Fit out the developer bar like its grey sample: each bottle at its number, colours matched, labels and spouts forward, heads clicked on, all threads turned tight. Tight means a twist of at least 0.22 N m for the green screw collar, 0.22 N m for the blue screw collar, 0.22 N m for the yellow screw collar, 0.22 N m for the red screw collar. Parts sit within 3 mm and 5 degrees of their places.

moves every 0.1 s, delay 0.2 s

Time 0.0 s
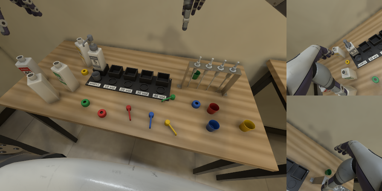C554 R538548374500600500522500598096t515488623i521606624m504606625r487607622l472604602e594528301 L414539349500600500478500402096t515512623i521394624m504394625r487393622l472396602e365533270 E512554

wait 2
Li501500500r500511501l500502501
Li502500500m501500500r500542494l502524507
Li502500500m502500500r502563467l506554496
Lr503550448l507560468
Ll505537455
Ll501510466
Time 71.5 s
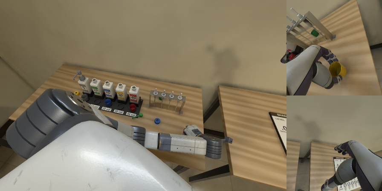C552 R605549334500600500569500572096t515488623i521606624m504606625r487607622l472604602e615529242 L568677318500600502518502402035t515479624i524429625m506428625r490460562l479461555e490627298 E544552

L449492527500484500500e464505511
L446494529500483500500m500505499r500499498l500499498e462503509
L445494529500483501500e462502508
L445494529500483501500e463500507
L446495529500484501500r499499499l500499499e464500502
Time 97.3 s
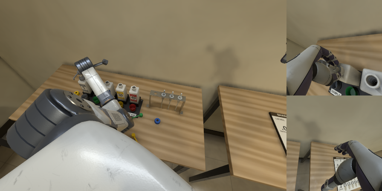C552 R605549334500600500569500572096t515488623i521606624m504606625r487607622l472604602e615529242 L419643402496600506547507412023t515471624i523434626m506433625r490458559l479460553e475625314 E544552

L500476500r500500502
L502470500r500500502l501500502
L507471498500501500500
L519478495r500501502l500500502
L534485492500502500500l500500502
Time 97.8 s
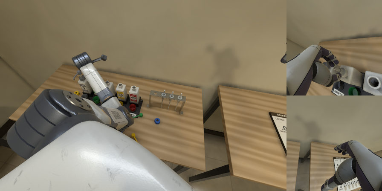C552 R605548334500600500569500572096t515488623i521606624m504606625r487607622l472604602e615528242 L420634402496600506547507412023t515472624i523434626m506434625r490459564l478461557e475623317 E544552

L549493488499504500500l500500501
L559499485499504500500t500501500
L562501484500504500500e527506469
L561501485500504499500e503513465
L561502485499504499500e485516467
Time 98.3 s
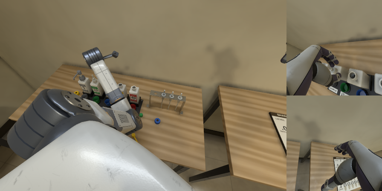C552 R605549334500600500569500572096t515488623i521606624m504606625r487607622l472604602e615528242 L440627396496600506542507410023t515472624i523434626m506434625r490460566l478461560e487623312 E544552

L561503485499505499500i500499500m500499500e477515472
L562504484500505499500e474512480
L562504485500504499500e473509490
L562503485499504499500e473505501
L562503485499505499500e475501510
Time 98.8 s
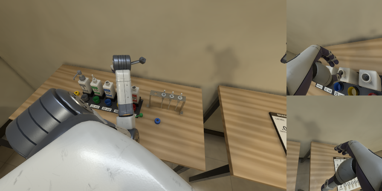C552 R605548334500600500569500572096t515488623i521606624m504606625r487607622l472604602e615529242 L474628388497600507535507407025t515473624i523433626m506433625r490460566l478461560e482630296 E544552

L562503485499505499500e481498518
L561503484499504500500t500501500m500499500e500496515
L560503485499504500500e520496506
L560503486499504499500e530495500
L551506488500504499500
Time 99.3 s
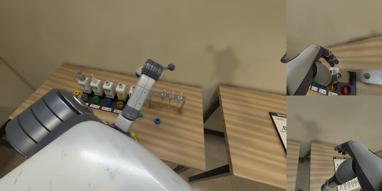C552 R605548334500600500569500572096t515488623i521606624m504606625r487607622l472604602e615528242 L508629379498600506528507404025t515473624i523433626m506433625r490460566l478461560e473631300 E544552

L540509490500503500500
L522513494
L508515498500501499500
L501511500
L500504500
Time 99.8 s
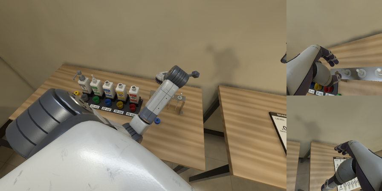C552 R605549334500600500569500572096t515488623i521606624m504606625r487607622l472604602e615528242 L531633373498600506522506403026t515474624i523433626m507432625r490460566l478461560e484629298 E544552

hold
hold
L501511500m500501500e491501504
L501522501t500499500i500502500e483502507
L500526501t501494499i500504499m500503499r500500499e480502508
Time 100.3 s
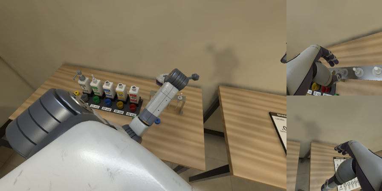C552 R605548334500600500569500572096t515488623i521606624m504606625r487607622l472604602e615528242 L532636373499600506522506403026t515474624i523433626m507432625r490460566l478461560e484630297 E544552

L499523500t500499500i500501500m500501500r499500500e483501508
L499514500t500493498i500503499m500503499r500500499l500500499e489501505
Lt500501500i500499500m500500501r500500501l501500500e497500502
L501500499500500500500
Lt500503501
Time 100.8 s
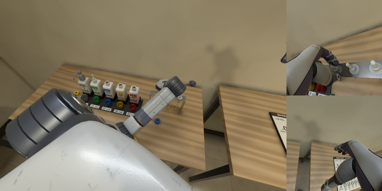C552 R605548334500600500569500572096t515488623i521606624m504606625r487607622l472604602e615528242 L532647373499600506522506403020t515470624i523436625m506434625r490460566l478461559e475630300 E544552

L500500500t500497501i500504501m500506500
Li500504500
Lt500495500i500506500m500506499
Lt500495500i500506500m500506500
Lt500495500i500505500m500505500
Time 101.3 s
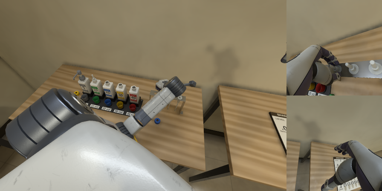C552 R605548334500600500569500572096t515488623i521606624m504606625r487607622l472604602e615528242 L532647373499600506522506403015t515469625i523438626m507439626r490460567l479461560e475630300 E544552

Lt499500500i500506500m500501500
Lt500498499i500503499m500502499r500500499
Lt500490497i499504498m499505498l500500499
Lt501483494i499506497m499508496r500500497l500500497
Lt501485495m499507497r500500497
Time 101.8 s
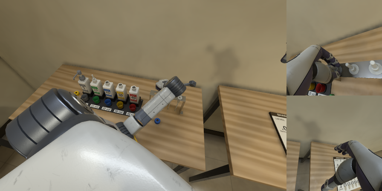C552 R605548334500600500569500572096t515488623i521606624m504606625r487607622l472604602e615528242 L532647373499600506522506403008t515467625i524444626m507442626r490460566l479461560e475630300 E544552

L500498500m500507497r500500497l501500497
L500488500i498506498r500500497e498497510
L500475500r500500497l501500498e498494520
L500460500r500500497l500500498e505491523
L500449500e514489522
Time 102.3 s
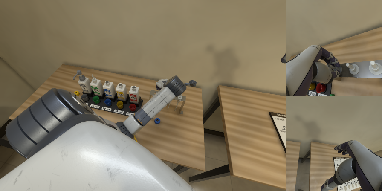C552 R605548334500600500569500572096t515488623i521606624m504606625r487607622l472604602e615528242 L532645373499600506522506403005t515464624i524444625m506443626r490460562l479461556e475630302 E544552

L501443500i498507497m499508496r500499497l500500498e520486523
L501442500t502484495i498508497m499509496l500499498e529485519
L500448501t502483494i498509497e543487501
L499457501t502482493m500510495r499499499l500499499e549489487
L492468501l500499499e537490488
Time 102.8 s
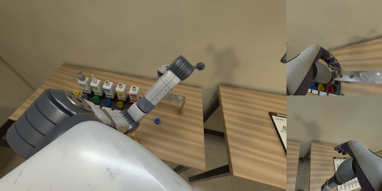C552 R605548334500600500569500572096t515488623i521606624m504606625r487607622l472604602e615528242 L533618373499600506522506403005t515464624i523445625m506444625r491460558l479460553e483624313 E544552

L481476504i498509496r500499499e521493494
L465484509t501488496i499507497m500507497r500499499l500499499e504498500
L451489513e492502505
L442494515i499506498r500499499e482504509
L440497515t501485495i498507497m499508496r500498499e477505511
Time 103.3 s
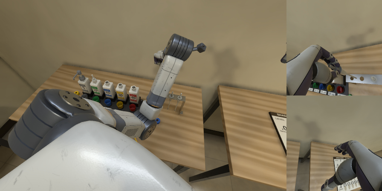C552 R605548334500600500569500572096t515488623i521606624m504606625r487607622l472604602e615528242 L524601376499600506522506403004t515464624i524445625m506444625r490459557l478459551e498620310 E544552

L440497514t501483494m499509495
L440497514t502482493i497509496m499510495
L440497515i498508497
L440497515t501483494
L440497515i498509497
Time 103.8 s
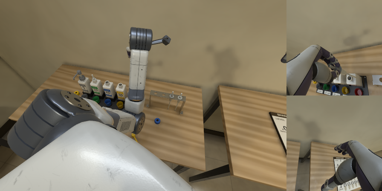C552 R605548334500600500569500572096t515488623i521606624m504606625r487607622l472604602e615528242 L492599383499600506522506403004t516463624i524445625m506444625r490457556l478458551e487622316 E544552

L440497514e478495515
L440497514e479494515
L443497514
L450500513
L459505510500499501500
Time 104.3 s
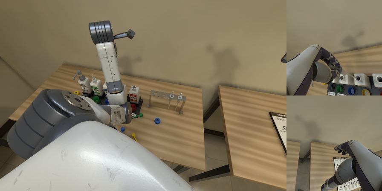C552 R605548334500600500569500572096t515488623i521606624m504606625r487607622l472604602e615528242 L460597391499600506522506403003t517462624i524445625m505444625r490457556l478458551e473620324 E544552

L475510506
L489512502
L497509500t499484494
hold
hold
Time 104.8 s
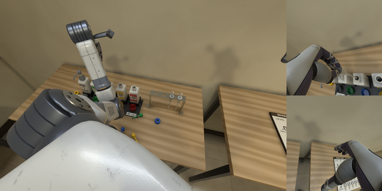C552 R605548334500600500569500572096t515488623i521606624m504606625r487607622l472604602e615528242 L441600396499600506522506403003t517462624i524445625m505444625r490457556l478458551e465619326 E544552

hold
L500505501501500501500
L500511501
L500517501501500501500
L501522501t498484494
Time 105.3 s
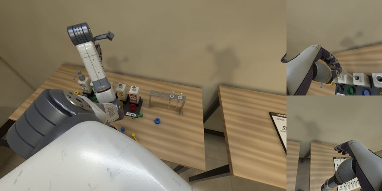C552 R605548334500600500569500572096t515488623i521606624m504606625r487607622l472604602e615528242 L441602396498600506522507403003t516462624i524445625m505444625r490457556l478458551e465620324 E544552

L501533500
L500544500
L500550500
L500551500
L500547499
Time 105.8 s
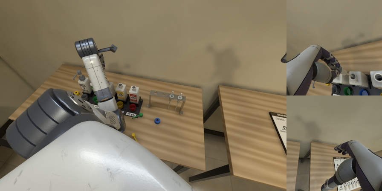C552 R605548334500600500569500572096t515488623i521606624m504606625r487607622l472604602e615528242 L441618396497600507522507403003t516462624i524445625m505444625r490457556l478458551e467626313 E544552

L500538500
L500528500
L500520500
L500509500
L500502500
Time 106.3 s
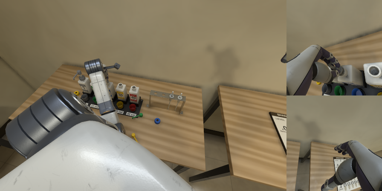C552 R605548334500600500569500572096t515488623i521606624m504606625r487607622l472604602e615528242 L441640396497600507522507403003t516462624i524445625m505444625r490457556l478458551e469631300 E544552

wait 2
Lt499492497i498505498m500505497
Lt500499500i500500501m500501500
Lt500502500i500498500m500498500
Lt500504500i500496500m500496500
Lt500509500i501489500m500491500r500501502l500501501
Lt500509500i500489499m501491500r500504504l501503503
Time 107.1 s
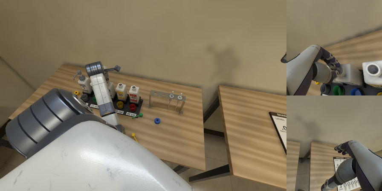C552 R605548334500600500569500572096t515488623i521606624m504606625r487607622l472604602e615528242 L441642396497600508522508403005t516464624i524444626m505443626r490457556l478458551e469631299 E544552

L500500500t499505500i499493499m501495500r500501505l500501504
Li499499500r500501503l500501503
L500493500r500499504l500499504
L500483500r500500504l501501504
L501474500l501501504
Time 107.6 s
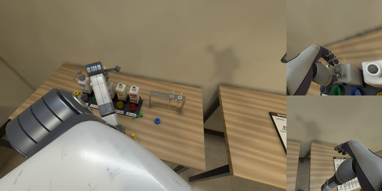C552 R605548334500600500569500572096t515488623i521606624m504606625r487607622l472604602e615528242 L441643396497600507522508403024t515473624i524433625m506434625r490459560l478460555e469631299 E544552

L502471500r500500502
L510474498
L522480495r500501501
L535488491500501500500e499502492
L548494488500502500500r500501501e481506484
